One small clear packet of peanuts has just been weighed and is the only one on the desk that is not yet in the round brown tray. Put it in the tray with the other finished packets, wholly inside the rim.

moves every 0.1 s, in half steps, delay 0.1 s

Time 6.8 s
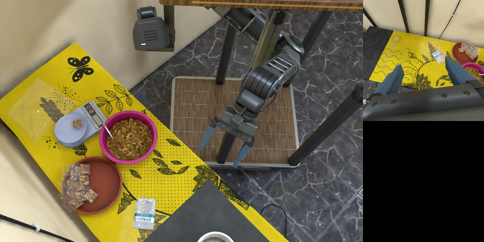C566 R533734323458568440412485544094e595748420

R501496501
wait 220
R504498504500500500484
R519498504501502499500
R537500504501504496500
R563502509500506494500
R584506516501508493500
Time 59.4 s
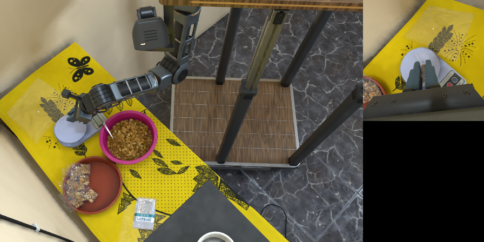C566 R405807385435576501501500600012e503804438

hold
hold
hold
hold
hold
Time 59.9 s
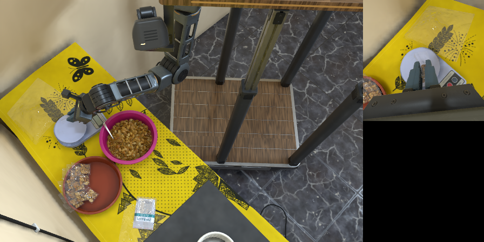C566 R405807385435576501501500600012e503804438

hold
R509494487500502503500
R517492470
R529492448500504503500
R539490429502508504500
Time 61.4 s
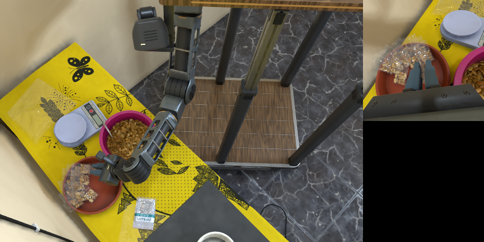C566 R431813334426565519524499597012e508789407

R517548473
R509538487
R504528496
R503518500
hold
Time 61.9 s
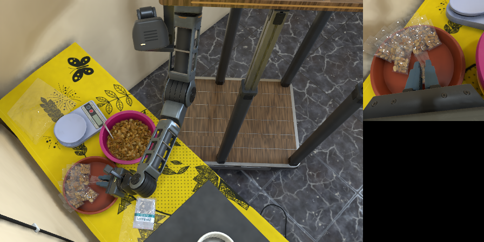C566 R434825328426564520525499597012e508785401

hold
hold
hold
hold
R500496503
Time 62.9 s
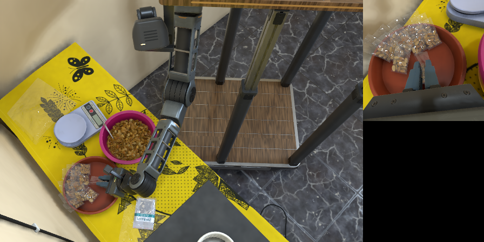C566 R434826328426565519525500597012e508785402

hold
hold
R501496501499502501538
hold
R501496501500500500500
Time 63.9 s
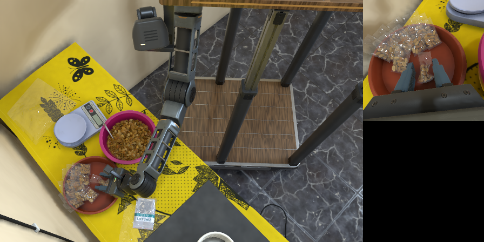C566 R434826328426564520526500597045e508785402

hold
hold
R501490501
R501478501
R504462501
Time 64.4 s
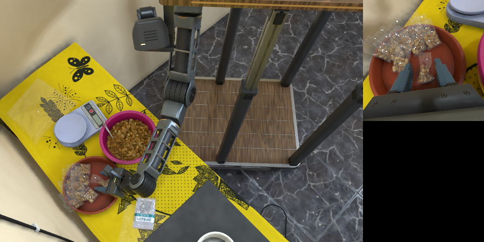C566 R434825328426564520526500597050e508785402

R504444501
R506430500
R510420498
R516420498
R518432498
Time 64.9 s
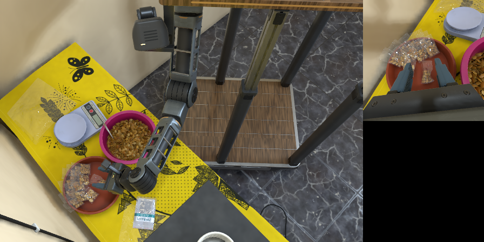C566 R435808328426565519525500597050e510784400

R517450497
R514466497
R511478500
hold
hold
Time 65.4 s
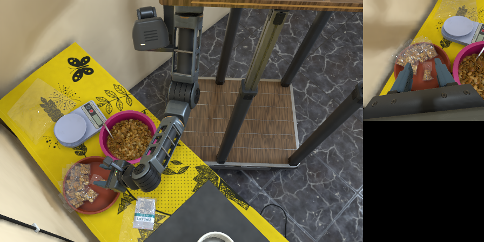C566 R439798327426564519525500597050e512782398

hold
hold
hold
hold
hold
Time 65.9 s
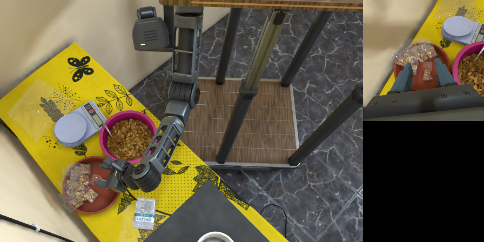C566 R439799327426564520526500597050e512782398

hold
hold
hold
hold
hold
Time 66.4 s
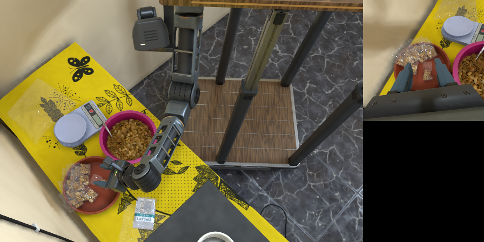C566 R439799327426564520526500597050e512782398

hold
hold
hold
R501496501
hold
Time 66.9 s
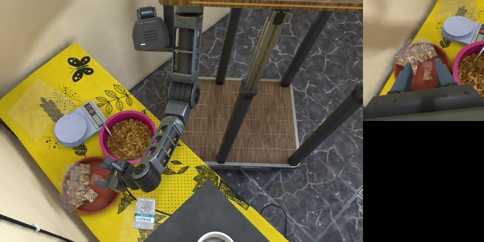C566 R439799327426564520526500597050e512782398

hold
hold
hold
hold
hold
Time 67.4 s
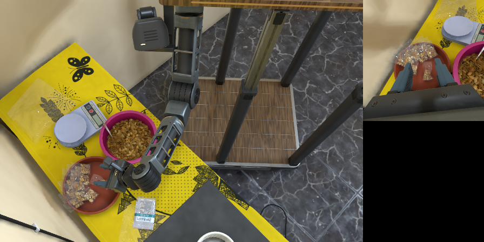C566 R439799327426564520526500597050e512782398

done
